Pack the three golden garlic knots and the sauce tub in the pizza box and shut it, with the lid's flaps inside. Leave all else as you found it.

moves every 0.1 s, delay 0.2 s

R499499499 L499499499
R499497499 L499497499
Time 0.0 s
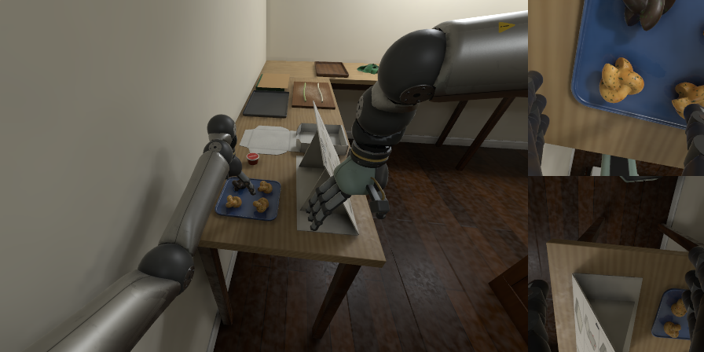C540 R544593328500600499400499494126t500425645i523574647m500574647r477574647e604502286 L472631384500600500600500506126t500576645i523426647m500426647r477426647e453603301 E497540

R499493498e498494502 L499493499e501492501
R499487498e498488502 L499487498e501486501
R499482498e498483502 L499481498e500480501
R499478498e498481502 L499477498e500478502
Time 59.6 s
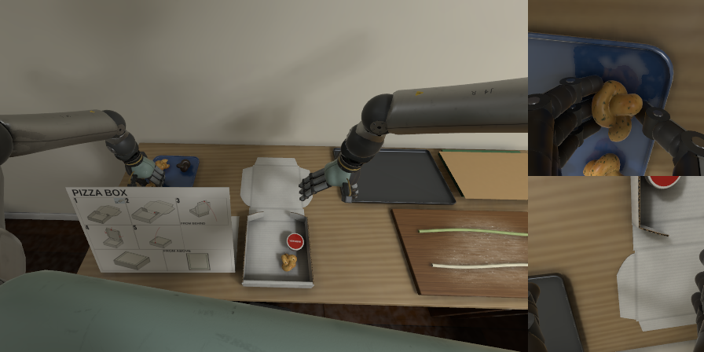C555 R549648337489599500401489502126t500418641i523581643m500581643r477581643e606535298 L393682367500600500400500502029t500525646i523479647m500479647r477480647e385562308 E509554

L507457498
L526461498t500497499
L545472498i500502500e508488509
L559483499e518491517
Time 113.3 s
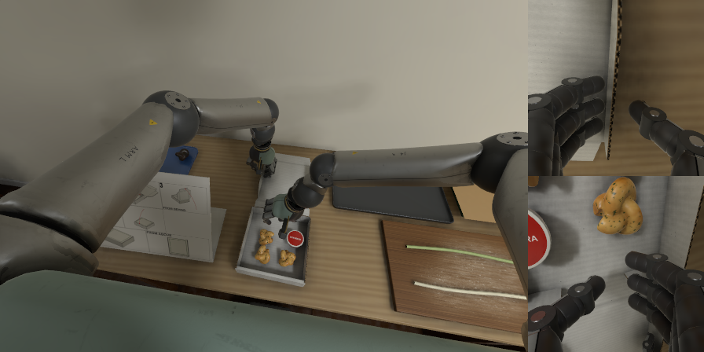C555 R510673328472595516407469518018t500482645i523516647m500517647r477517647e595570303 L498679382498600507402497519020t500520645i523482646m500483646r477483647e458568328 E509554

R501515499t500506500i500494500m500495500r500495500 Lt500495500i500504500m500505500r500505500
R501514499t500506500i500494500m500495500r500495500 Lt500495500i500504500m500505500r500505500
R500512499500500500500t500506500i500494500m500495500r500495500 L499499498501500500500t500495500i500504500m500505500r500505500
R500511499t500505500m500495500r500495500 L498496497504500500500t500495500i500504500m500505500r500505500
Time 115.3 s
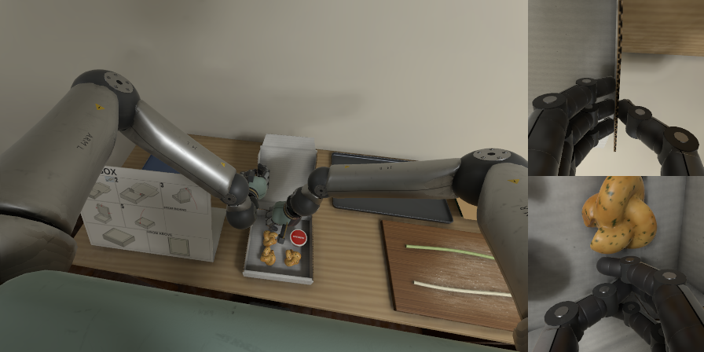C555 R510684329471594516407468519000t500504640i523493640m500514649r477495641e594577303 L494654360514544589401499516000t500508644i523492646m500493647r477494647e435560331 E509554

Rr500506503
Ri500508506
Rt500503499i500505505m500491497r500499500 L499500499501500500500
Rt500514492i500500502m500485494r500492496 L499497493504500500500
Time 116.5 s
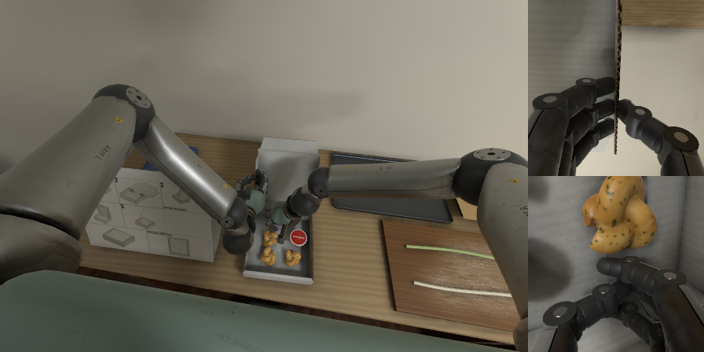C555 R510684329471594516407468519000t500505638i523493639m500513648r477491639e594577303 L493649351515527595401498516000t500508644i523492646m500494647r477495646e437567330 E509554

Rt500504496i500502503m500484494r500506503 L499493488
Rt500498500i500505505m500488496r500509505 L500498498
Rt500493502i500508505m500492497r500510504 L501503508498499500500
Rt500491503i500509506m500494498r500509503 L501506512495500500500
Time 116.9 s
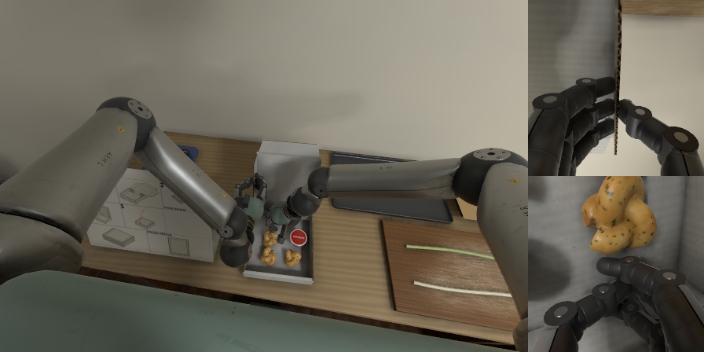C555 R510684329471594516407468519000t500505639i523493639m500513649r477494641e594577303 L492646345515521596401497516000t500508644i523492646m500493647r477495646e435572329 E509554

Rr500506502 L501507512494500501500
Rt500495502i500508506 L501507512493500501500
Rt500507496i500503504m500489496r500496499 L501507512493500501500t500474484i500517492m500519490r500517491
Rt500518490i500497501m500483493r500489495 L500504507495500500500
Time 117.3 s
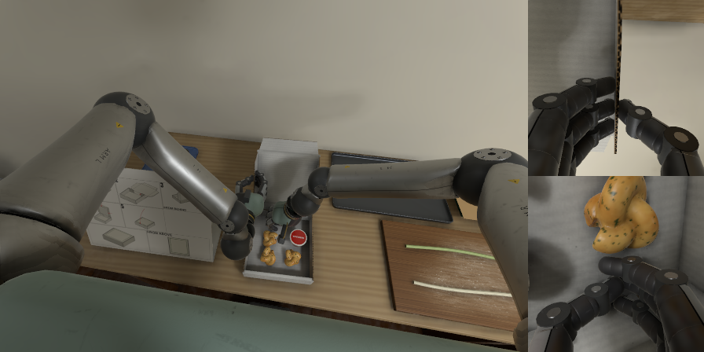C555 R510684329471594516407468519000t500497641i523495640m500512648r477504645e594577303 L493648350515526595401497516000t500508644i523492646m500494647r477495646e435569329 E509554

Rt500523485i500494499m500480491r500486493
Rt500520487m500480491r500490495
Rt500517489
R504506498t500515490i500497500m500479491r500499500
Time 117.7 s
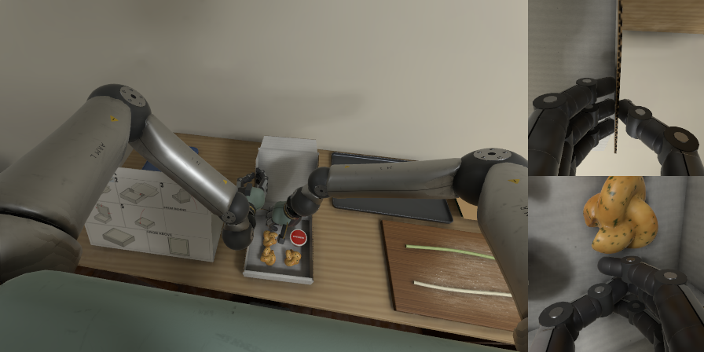C555 R510684329471594516407468519000t500504638i523493640m500512648r477494641e594577303 L493650353515532594401498517000t500508644i523492646m500494647r477495646e435566330 E509554

R504495498t500504496i500505503m500487494r500508503
R504482498501500499500t500484504i500519506m500501497r500523506e505487502
R503468499500503501500t500470506i500525506m500511499r500529507e510481501
R507461499498506503500i500528504m500513499r500523504e516477498
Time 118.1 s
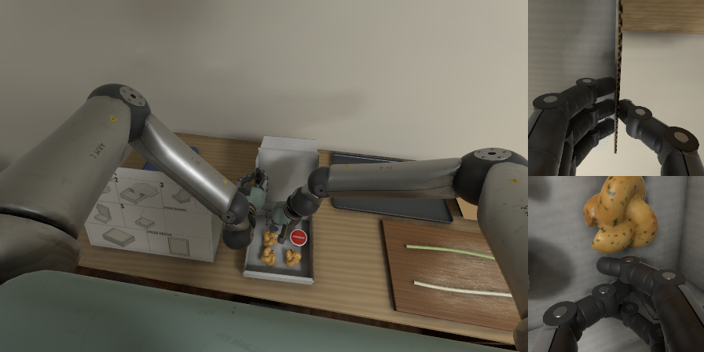C555 R511682328472595516407469519000t500504639i523494641m500513648r477495641e595574303 L493650353515532593401498517000t500508644i523492646m500494647r477495646e435566329 E509554

R514453499495512506500t500477504m500513501r500517502
R521447500493519508500m500507500 L500500498
R522447504491522509500
R519452508490521509500t500497500m500501499e526480484
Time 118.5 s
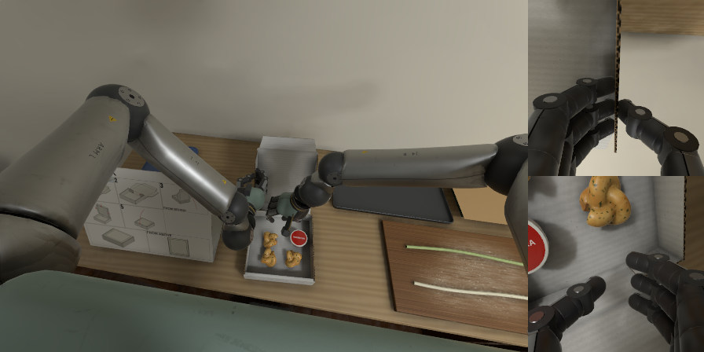C555 R515664328468593515413464534031t500477645i523523646m500525647r477522646e607564298 L493650353515533593401498517000t500508644i523492646m500494647r477495646e435566329 E509554

R514457515489521509500t500499500e517481489
R510461521488522509500e512484492
R506467526488522508500
R504469530487522507500
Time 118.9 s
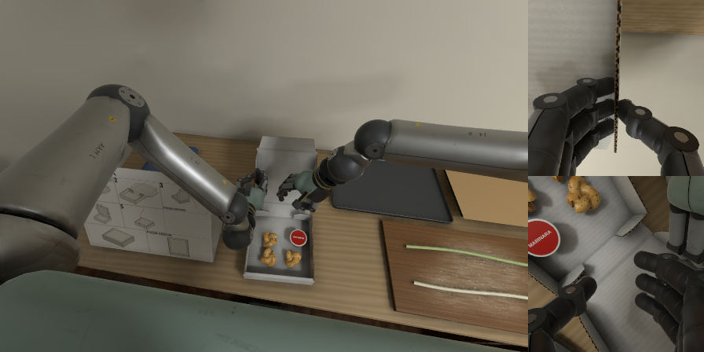C555 R522645333461591514431461561037t500472645i523525646m500526646r477525647e614558294 L493650353515533593401498517000t500508644i523492646m500494647r477495646e434566330 E509554

R502471532487521507500
R502473532487521507500
R502473532487521507500
R502473532488521507500
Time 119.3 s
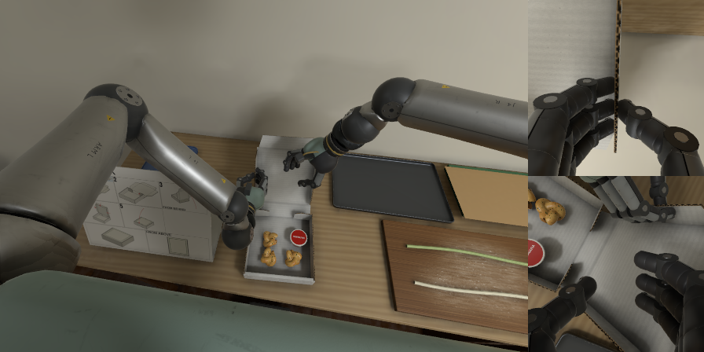C555 R524630348454588510464471589037t500472645i523525646m500526646r477526647e613552294 L493649353515533593401498517000t500508644i523492646m500494647r477495646e434566329 E509554

R502473532488521508500e488492509
R501476531488520507500
R497491527490516505500
R493508520494511504500 Lt500475485m500520489
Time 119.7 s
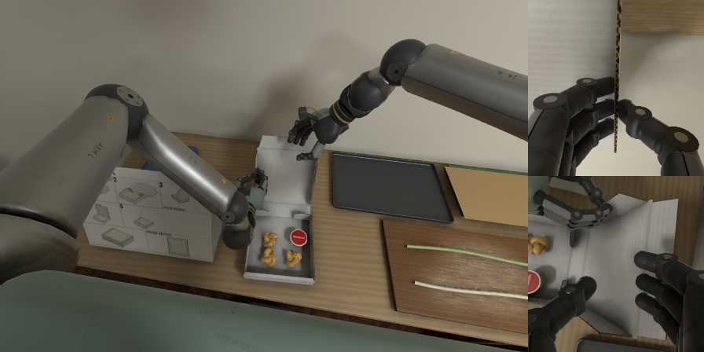C555 R525619363447584509497488599037t500472645i523525646m500526646r477526647e608550298 L493651353515533593401498517000t500508644i523492646m500494647r477495646e435566329 E509554

R491516511497506502500
R492520502
R493519495
R494518491
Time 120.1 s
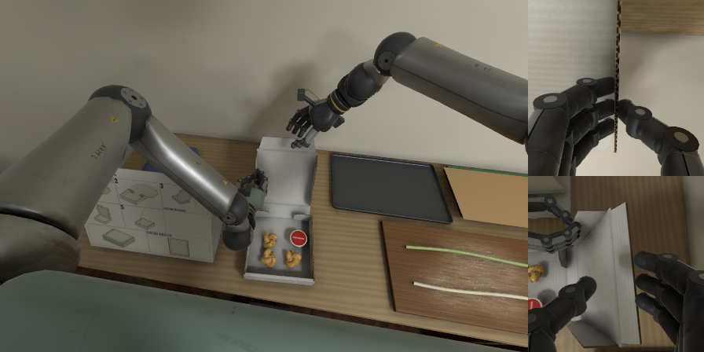C555 R523623370445583509511497599037t500472645i523525646m500526646r477527647e603555301 L493651353515533593401498517000t500508644i523493646m500494646r477495646e435566329 E509554

R495513492 Li500515493r500519490
hold
Rm500497501
Rm500496501
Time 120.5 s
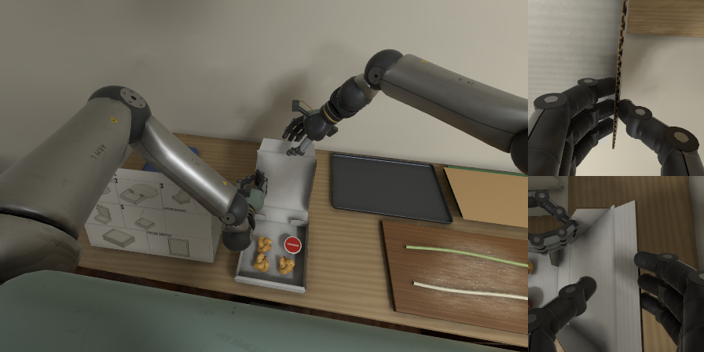C555 R521628369445583509511496599039t500472645i523525646m500529646r477527647e603558301 L492652352515533593401498517000t500508644i523494645m500494646r477494647e435567329 E509554

R499501497m500495500
R499500499m500494500 L500497499503499500500
R499498500 L500496497504499499500
R498499496500500500500m500494500 L500496494506500499500
R497500491500501500500 L499496492507500499500i500513493r500520488
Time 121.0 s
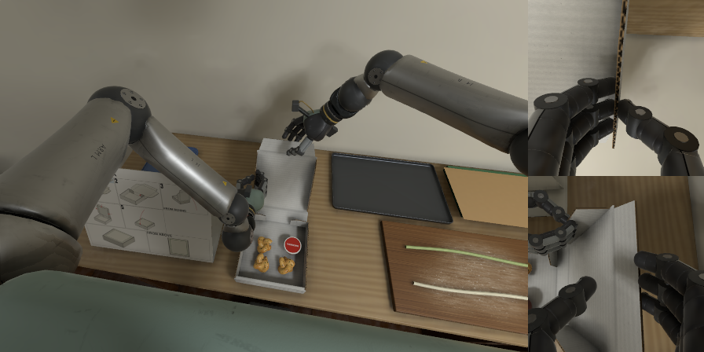C555 R521628370445583509512496599037t500472645i523525646m500527647r477526647e603557302 L492651352514532594401497516000t500508644i523494645m500494646r477494647e435568329 E509554

R497500489500502500500m500501500 L499498490507500499500
R497500489500502500500 L499498490508500499500
R497501489500502500500m500503500 L499499491507500499500
R497500490 L499499493505500499500
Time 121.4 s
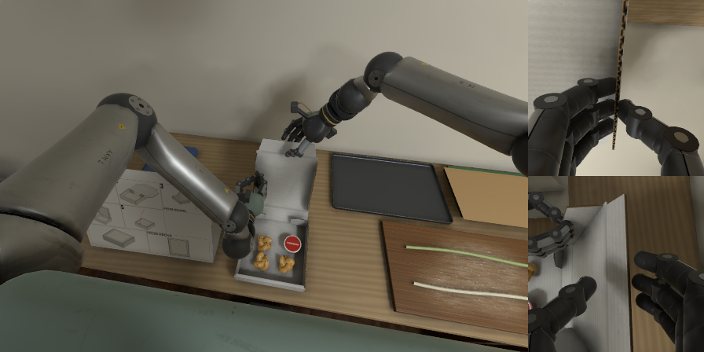C555 R520629367445583510513497599033t500472645i523525646m500523647r477526647e604558300 L492650350515524596401498516000t500508644i523494645m500494646r477494647e437570328 E509554

R498500493500501500500 L499499495503500499500
hold
hold
hold
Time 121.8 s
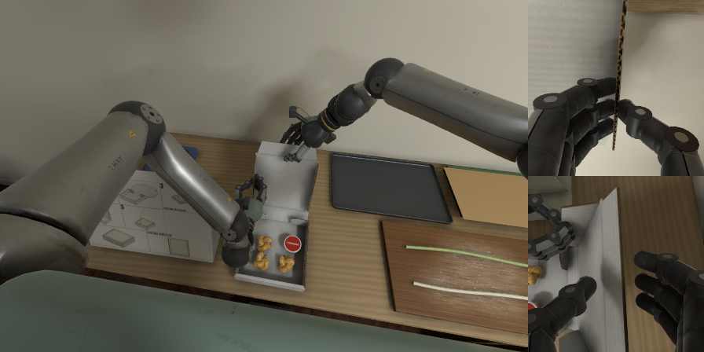C555 R519629364445583511516497599036t500472645i523525646m500526647r477526647e606560299 L492649347515517597401498516000t500508644i523494645m500494646r477494647e439573328 E509554

Rt500503500i500497501m500496500r500496500
Rt500505500i500496501m500495500r500495500
Ri500496500m500495500r500495500 Lt500475486i500513494m500520489r500520489
Rt500505500i500494500m500495500r500495500
Rt500505500i500494500m500495500r500495500
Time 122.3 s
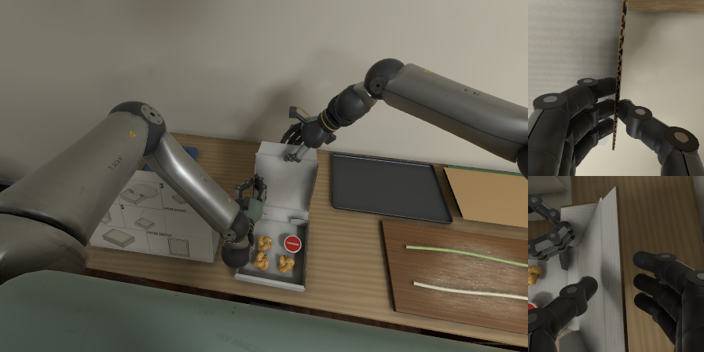C555 R519629364445583511516497599030t500475645i523523647m500522647r477523647e606560299 L492649347515517597401498516000t500508644i523494645m500494646r477494647e439573328 E509554

Rt500505500i500495500m500495500r500495500
Rt500505500i500494500m500495500r500495500
Rt500505500i500494500m500495500r500495500
Rt500505500i500494500m500494500r500495500
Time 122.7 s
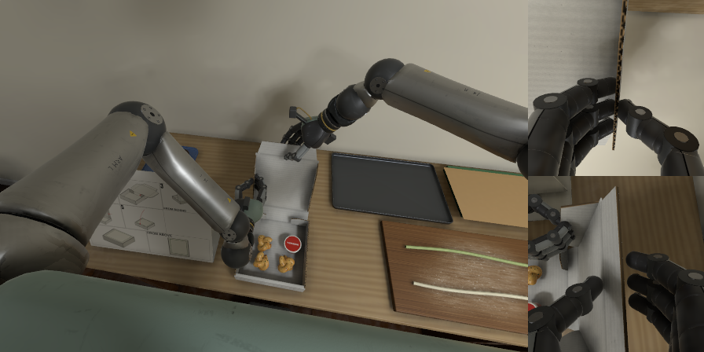C555 R519629364445583511516497599019t500480645i523517647m500517647r477517647e606560299 L492649347515517597401498516000t500508644i523494645m500494646r477494647e439573328 E509554

Rt500502500i500494500m500494500r500495500
Rt500499500i500494500m500494500r500495500
Ri500494500m500494500r500495500 Lr500521488
Ri500499500m500494500r500494500
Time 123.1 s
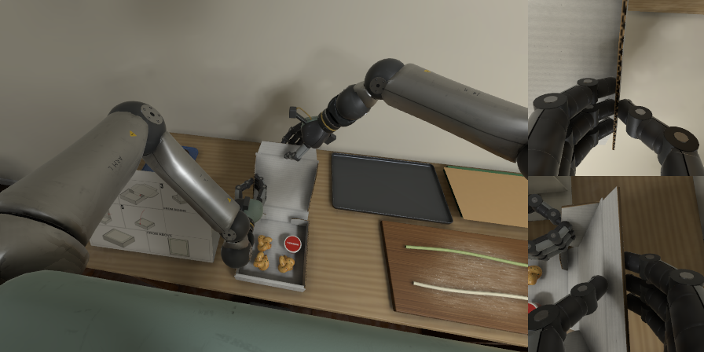C555 R519629364445583511515497599011t500483645i523511647m500512647r477512647e606560299 L492650347515517597401498516000t500508644i523494645m500494646r477494647e439573328 E509554

Ri500500499r500494500
Rt500511496i500494497m500496498r500496498
Rt500520491i500488495m500492495r500493495
Rt500526487i500484493m500489493r500490494
